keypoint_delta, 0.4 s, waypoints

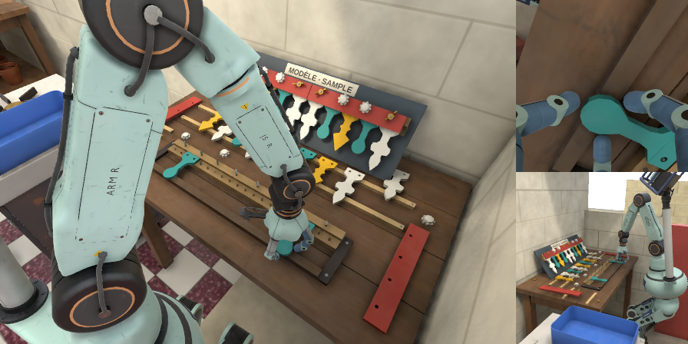R 51 642 379, 0 100 2, 61 -1 79, 47, tips 0 -32 146, 27 16 147, -27 16 146. Base. Camera 676, -1 71 70, 100 2 0

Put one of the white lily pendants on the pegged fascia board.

R500486500497500496503500504t500500500i501500500m500500500
